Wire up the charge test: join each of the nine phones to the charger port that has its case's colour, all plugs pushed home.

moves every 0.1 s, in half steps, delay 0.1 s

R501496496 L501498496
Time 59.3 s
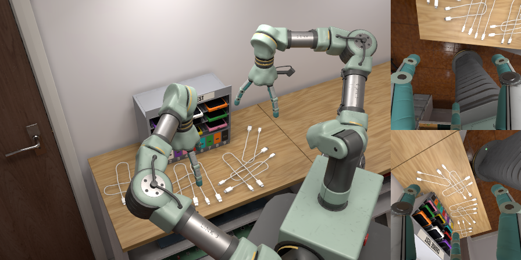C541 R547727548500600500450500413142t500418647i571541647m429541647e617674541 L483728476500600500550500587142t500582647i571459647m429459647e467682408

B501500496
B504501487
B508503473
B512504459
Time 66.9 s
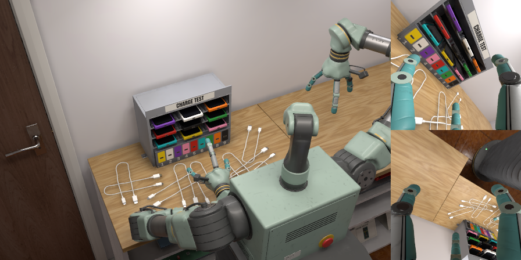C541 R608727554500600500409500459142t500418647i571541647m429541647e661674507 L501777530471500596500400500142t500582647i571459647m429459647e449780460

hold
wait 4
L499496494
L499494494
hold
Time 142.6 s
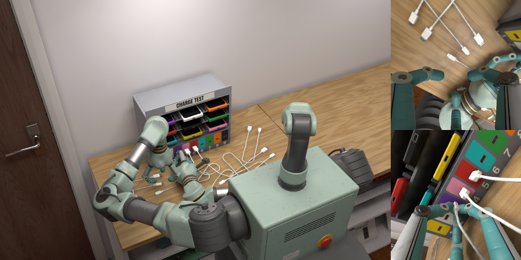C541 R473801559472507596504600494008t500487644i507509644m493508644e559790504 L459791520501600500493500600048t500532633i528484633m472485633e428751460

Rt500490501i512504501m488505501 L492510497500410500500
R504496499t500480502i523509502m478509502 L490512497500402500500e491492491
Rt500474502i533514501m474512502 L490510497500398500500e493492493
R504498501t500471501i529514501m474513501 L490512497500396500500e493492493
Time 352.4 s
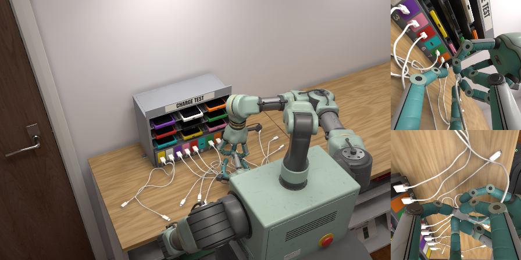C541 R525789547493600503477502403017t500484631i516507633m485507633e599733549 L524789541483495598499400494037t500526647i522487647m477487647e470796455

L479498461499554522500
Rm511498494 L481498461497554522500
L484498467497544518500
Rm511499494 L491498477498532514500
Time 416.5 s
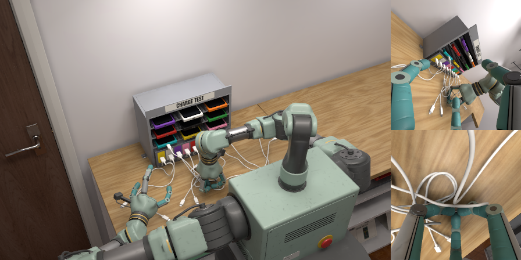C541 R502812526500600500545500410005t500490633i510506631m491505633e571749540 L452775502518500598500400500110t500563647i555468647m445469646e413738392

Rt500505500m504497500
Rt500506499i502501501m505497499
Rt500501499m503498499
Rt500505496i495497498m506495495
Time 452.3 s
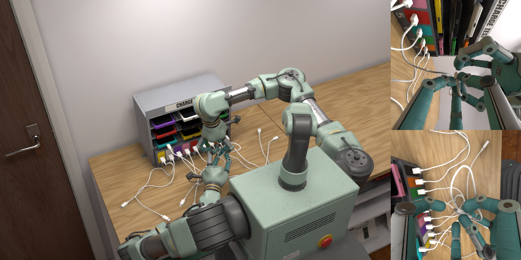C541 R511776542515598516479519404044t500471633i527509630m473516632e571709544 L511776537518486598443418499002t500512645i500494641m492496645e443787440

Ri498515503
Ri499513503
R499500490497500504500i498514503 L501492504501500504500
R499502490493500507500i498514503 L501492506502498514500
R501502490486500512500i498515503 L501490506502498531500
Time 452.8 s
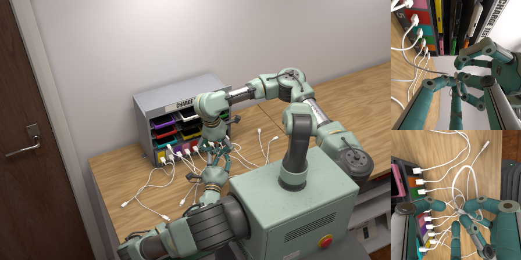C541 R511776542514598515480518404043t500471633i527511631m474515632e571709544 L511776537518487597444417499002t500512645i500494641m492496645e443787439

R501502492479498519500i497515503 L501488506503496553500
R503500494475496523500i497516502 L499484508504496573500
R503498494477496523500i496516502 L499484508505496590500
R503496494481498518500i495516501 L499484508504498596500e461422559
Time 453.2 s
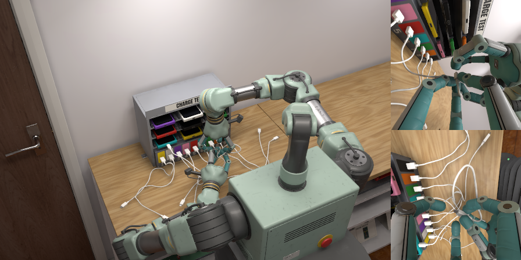C541 R511776542505600506481507402044t500471633i527513633m474515632e576713546 L510776537520491598470405497002t500512645i500494641m492496645e440783442

L499486506504500596500
Ri494513499 L499488506504502585500
L499490504504502567500
Ri496503498 L500492502503500547500
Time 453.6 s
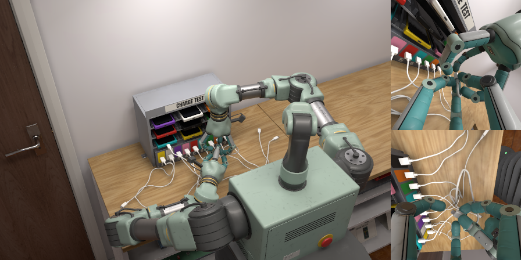C541 R511776542500600499481499402047t500471633i524526634m474515632e581716548 L510774538523499597518402495002t500512645i500494641m491496645e434771450

Ri498498499 L500494500502500527500t500469477i474521469m538520461
Ri502490500 Lt500473482i479518477m534518469
Ri503488500m501501501 Lt500476485i482517481m531516474
hold
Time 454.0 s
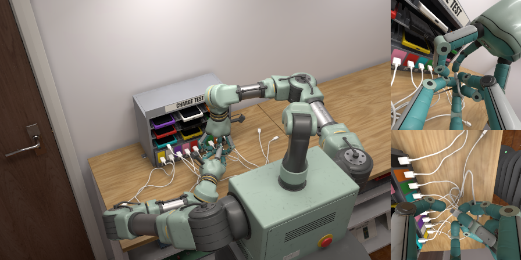C541 R511776542499600499481499402044t500471633i523522633m474513632e581716548 L510774538523502597533406494003t500512645i499494641m491497645e432767453

Ri501495499m501502501
Rm501502501 Lt500472481i478519476m534518468
R502496498496500497500t500506500i496496500m505499500 Lt500468476i474521469m538520460
R504492499487500492500 Lt500467474i473522466m540521457
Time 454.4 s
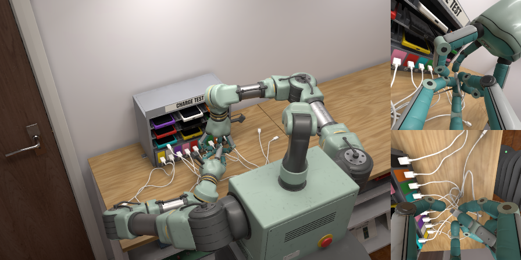C541 R511776542499600499481499402042t500471633i525515633m474513633e581716548 L510774538523502597533406494003t500512645i499494641m491497645e432767453

R504490499483502490500i496497500m505499500
Rt500503500i495497500m505499500 Lt500470479i476520473m536519464
Rt500502500i495497500m505499500 Lt500475485i481517481m532516473
Rt500503500i495497500m505498500 Lt500476485i482517482m531516474
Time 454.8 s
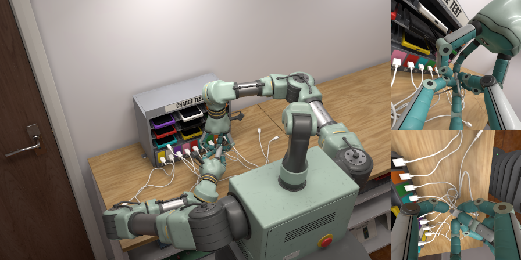C541 R511775542504600492480493402029t500478633i519511633m480511632e579715547 L510774538523501597533406494003t500512645i499494641m491497645e432767453

R502496498t500503500i495497500m505498500 Li482517481m531516473
Rt500504500i495497499m504498500
Rt500504500i495497499m505498500
Rt500499500i494497499m505498500
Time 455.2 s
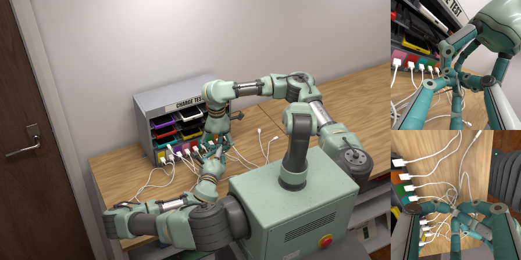C541 R511774541504600491480492402022t500481633i516510634m484508632e579715547 L510774538523501597533406494003t500512645i499494641m491497645e432767453

Ri494497499 Lt500474483i480518479m533517471
Ri494496498m500501500 Lt500471479i477520474m536519465
Ri493496498 Lt500468476i474521469m538521460
Lt500467474i473522466m540521457
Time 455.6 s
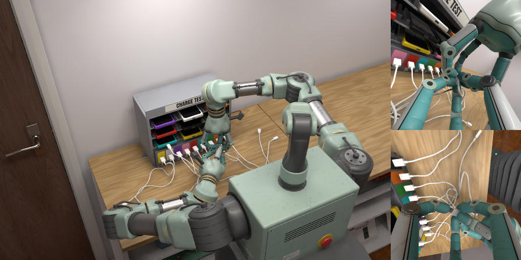C541 R511774541504600491480492402020t500479633i515508635m486507633e579715547 L510774538523502597533406494003t500512645i499494641m491496645e432767453

Ri493496498
Ri493496498 Lt500467475
Ri492496498
hold
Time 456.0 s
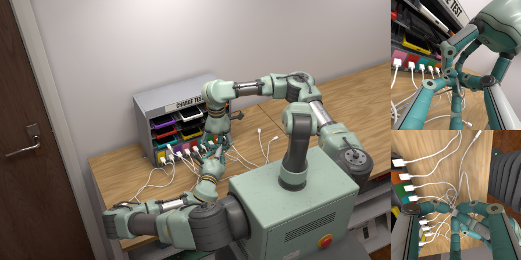C541 R511774541504600491480492402020t500479633i514508635m485507633e579715547 L509774538523502597534406494002t500512645i499494641m491496645e432767453

Ri492495497
Ri491495497 L502498498500500500500
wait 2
Rt500503499i493497495m505500498
Ri493497494m506499497
Rt500504498i491496493m508498496 Lt500469477i474520469m538521460
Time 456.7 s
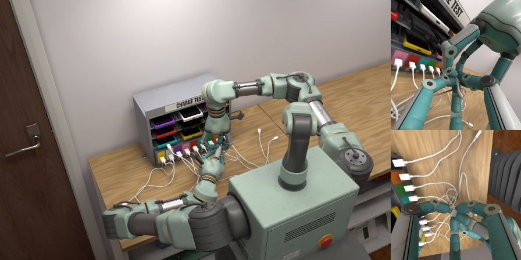C541 R511774541504600491480492402018t500480633i511506636m483507634e579715547 L509774539522502597534406494002t500512645i499494641m491496645e432767453

Rt500505497i489494492m510497494 Lt500482488i486512486m525513479
Lt500503499i509498502m500499497
Lt500514502i522491506m487491501
Ri490496494 Lt500515502
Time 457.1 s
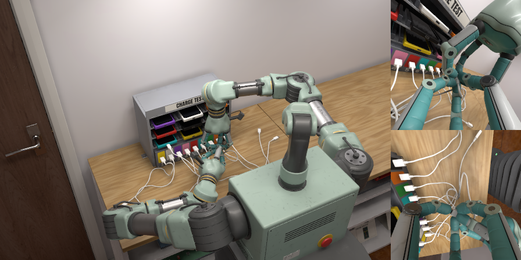C541 R511774542504600492480493402015t500482631i510505634m485506633e579715547 L509774538522502597534406494004t500513645i500494640m490496645e432767453

Rt500503499i491498495m506498497 Lt500515502i519493505
Ri493499497m505498498 Lt500509501i513497502
Lt500501501i505501501
Ri493499496m506498497 Lt500497500
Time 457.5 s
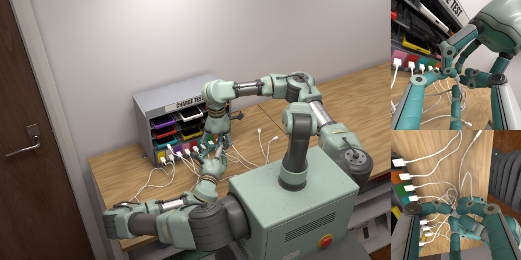C541 R511774542504600492480492402014t500482632i510504634m485506633e579715547 L509774538523502597533406494038t500529647i521485646m479488646e432767453

Li499502500
hold
Lt500499500
L501496494499500496500
L502494486496500487500
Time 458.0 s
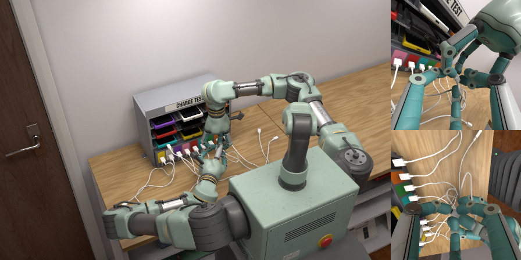C541 R511774542504600492480493402014t500482632i510504634m485506633e579715547 L509774538523502597533406494037t500526647i523486647m478487646e432767453

L502492474490498472500i499501499
L500492460482494455500
L497492451478494444500
L494492455479494447500
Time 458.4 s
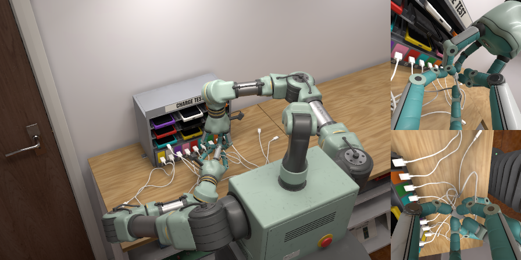C541 R511774542504600491480492402014t500482632i509504634m485506633e579715547 L509774535522503597522402498036t500526647i522487646m478487646e432769451

L495494465486496460500i500500501
Rt500503498i493499497 L499496480491496477500
L501498490495498489500
hold
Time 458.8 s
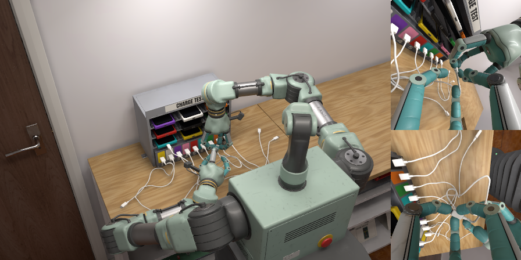C541 R511774541504600492480493402014t500482632i509504634m485506633e579715547 L508773529521508598497400508036t500526647i522487647m478487646e432773445

Lm499500500
hold
hold
L499498504499500510500t500495500i495503500m504503500
L500498512497500520500
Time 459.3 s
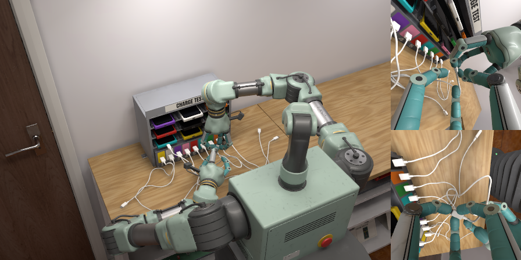C541 R511774542504600492480492402014t500483632i510505634m485506633e579715547 L508773529520508598496401509036t500526647i522487647m478487646e432773445

L500500526497500524500t500495500i495503500
L505500537497500522500t500495500i496502500m504503500
Rm506497496 L506502539498500516500t500496499i495503498m504502499
L507500533t500487494i484509491m516509492
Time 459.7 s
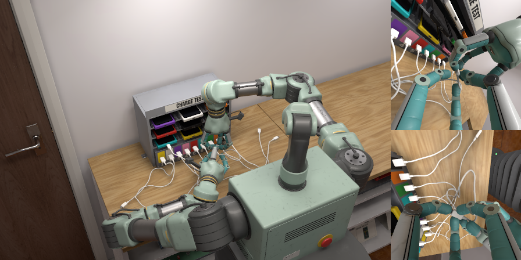C541 R511774542504600492480493402014t500482632i509505634m485506633e579715547 L508774534519512597508401511022t500519647i516491647m483490647e433770450

L505500523t500496499i495503498m504502498
L504498515t500492497i489506495m510506495
Lt500496498i496503498m504502498
Rt500505497m508498496 Lt500497499i498502499m502501500
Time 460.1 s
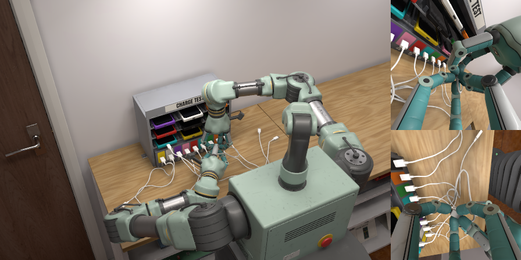C541 R511775542504600492480493402014t500482632i509504634m484505633e579715547 L509774537519513597510401511006t500513645i507495643m491494643e434769452

Rt500506496i493499496m508498495 Lm501501500
Rm509498495 Lt500499500i500501501m499500501
Lt500500501i502500501m498499501
Li503500502m497499502
Lt500500501i503499502m497499502
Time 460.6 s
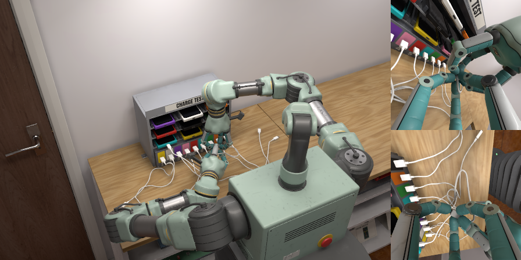C541 R511775542504600492479493402014t500482632i509504634m484505633e579715547 L509774537519513597510401511008t500514645i508494644m490494644e434769453

L502498500i502500501
Rm508498496 Li502500501
hold
L502500500t500501500i503500501m498499501
Rt500506496 L504500503t500504500i507498502m495498501
Lt500506500i509496502m494497501
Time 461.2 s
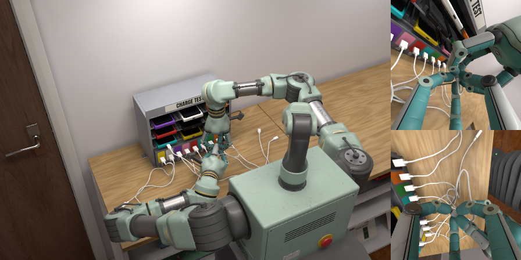C541 R511774542504600492480493402014t500482632i509504634m484505633e579715547 L509774538519513597510401511012t500515646i510493645m487492646e434769453

Rt500504497i495499497m506498497 Lt500506501i508496502m495497501
hold
Lt500502500i502499500
hold
hold
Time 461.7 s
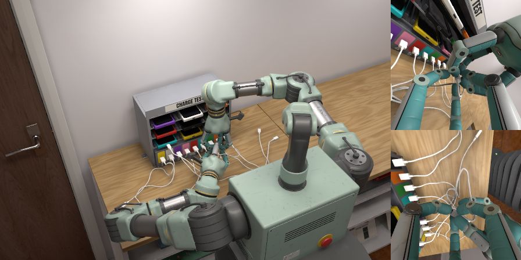C541 R511774542504600491480492402014t500483632i509505634m485506633e579715547 L509775538519513597510401511027t500522647i518489647m482489647e434769453

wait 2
L501496496t500496500i496503500m504503500
L501496496502498500500
Lt500496500i496503500m504503500
Lt500496500i495502500m505503500
Lt500496500i495502500m505502500
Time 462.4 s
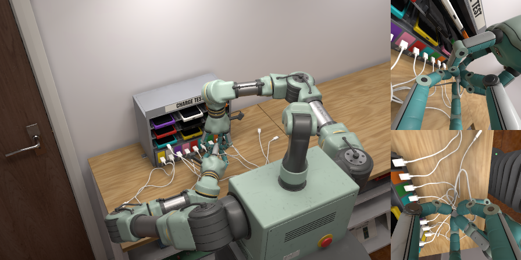C541 R511774542504600492480493402014t500483632i509505634m485506633e579715547 L509774538518512598510401511018t500518646i515492647m486492647e434770453

Lt500495500i495503500m505503500
Lt500495500i500501500m505503500
Lt500500499i501500499m505503500
Lt500485492i481512488m518511488
Lt500471482i464521471m533520470
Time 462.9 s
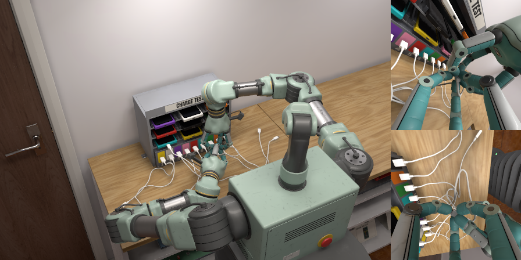C541 R511774542504600492480493402014t500483632i509505634m484506633e579715547 L509774538518512598510401510012t500515647i513492647m491494648e434770453

Lt500462472i458525455m540524452
Lt500464472i465523460m539524454
hold
Lt500465473
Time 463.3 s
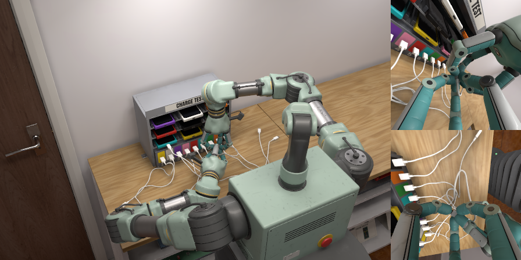C541 R511774541504600491480492402014t500483632i509505634m484506633e579715547 L509774538518512598510401510002t500512646i503495643m494495646e434770453

hold
hold
Rt500503498m507498496
L501498496
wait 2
L501498496
Rt500502498i497499498m505499497
Rt500501500i499500500m501500500
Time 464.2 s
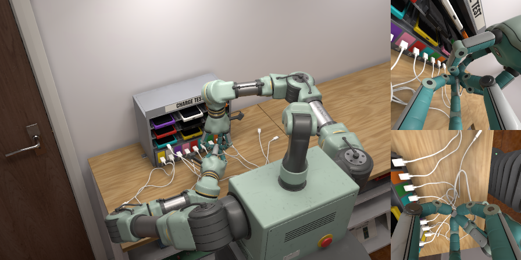C541 R511775541504600491480492402014t500483631i509505634m484506633e579715547 L509774538518512598510401510002t500512646i503495643m494495646e434770453

Rt500499500i501500500m499500500
Rt500497500i502501500m498501500
Rt500495500i503502500m497501500 Li467523461
Rt500494500i506504499m496503499
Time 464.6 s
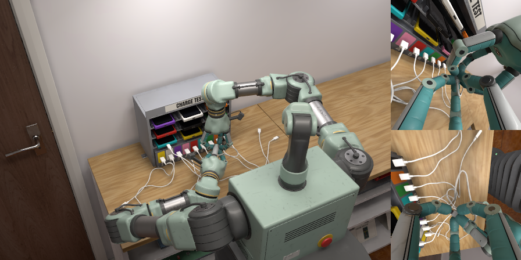C541 R511774542504600492480493402017t500482632i510505634m482507634e579715547 L509774538518512598510401511002t500512645i503495643m494495646e434770453

Rt500487501i517510499m490508499
Rt500489502i516510499
Rt500492501
Ri505503500m497503500
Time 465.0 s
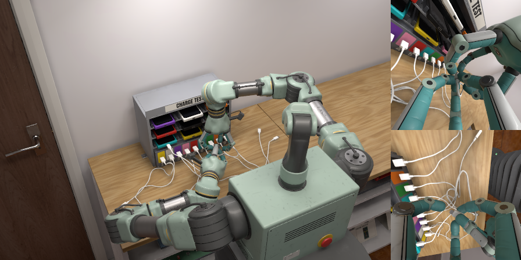C541 R511774542504600492480493402044t500469633i524514633m473514633e579715547 L509774538518512598510401511002t500512645i503494643m494495646e434770453

R502496498i502501500
R504490501m500501500
R509480507 L498498498500498500500
R522468515 L484496500498492498500
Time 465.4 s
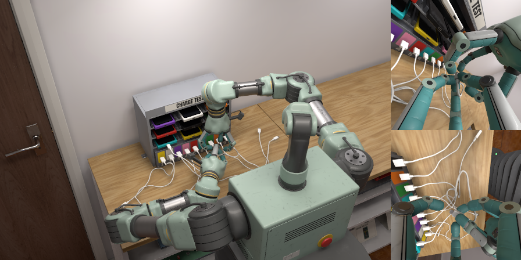C541 R511774542504600492480493402049t500468633i528516633m472516633e579715547 L509774538518512598510401511002t500512645i502494643m493495646e434770453

R535462523 L464496499496482497500
R541458526502500502500 L433496501497466495500e500510486
R534460519506500503500 L403496502497452495500e505520480
R511460506510498503500m513496496 L374498506499438494500m539523455e510530475
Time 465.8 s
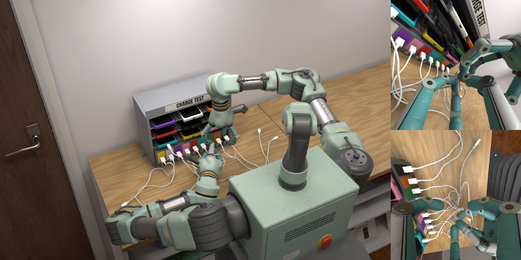C541 R515769545503600492479492402061t500468633i528516633m454521637e583712548 L503774538509513599507401513002t500512646i502495643m493496646e434771452

R487462494513498506500m528489492 L353502507503432494500
R474464486511498506500m547483490 L343508512507430495500i468522462
R472472484509498507500m534490490 L362502519513438494500
R476484484t500500501m506500499 L397498530513454496500
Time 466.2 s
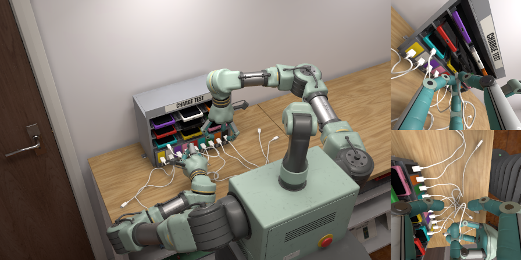C541 R513763545501600498479498402047t500468633i528516633m473514631e583707547 L481774540476512596500401512002t500513646i501495642m493497646e436776447

Rt500501500m497503503 L424496540508468497500
Rt500501500m494503503 L452496542
Rt500499500 L473496534502492500500
Rt500499500
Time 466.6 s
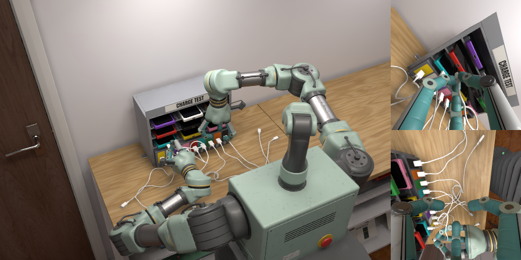C541 R511762544500600499480499402047t500469633i528516633m474516632e581706547 L468774545460508591496400507002t500513646i501495642m493497646e438778448

Rt500500499 L495496507
hold
hold
hold
L501498506496498514500
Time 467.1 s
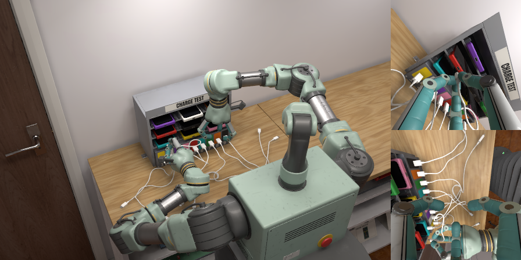C541 R511762544500600499480499402048t500468632i528516633m473516632e581706547 L467774547459507591497400507002t500513646i501495642m493497646e438777449

L500498514490496527500
L497498520487494535500
L495498523487494535500
L495498521
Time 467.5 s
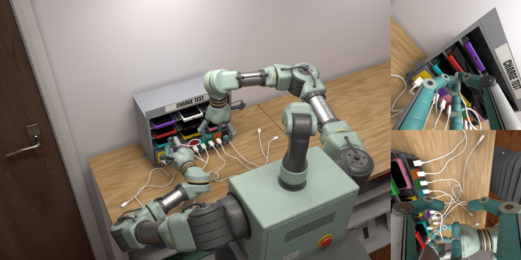C541 R511762544500600499480499402048t500468632i528516633m473516632e581706547 L467774549457506590507401510002t500513646i501495642m493497646e438776451

L495496518
L497496510497500506500
hold
hold
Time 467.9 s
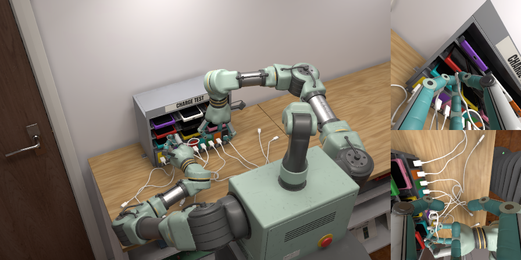C541 R511762544500600499480499402048t500468632i528516633m473516632e581706547 L466774552455505589517402514002t500513646i501495642m493497646e439775454

hold
L497498506e495488507
L492498513
L489498521
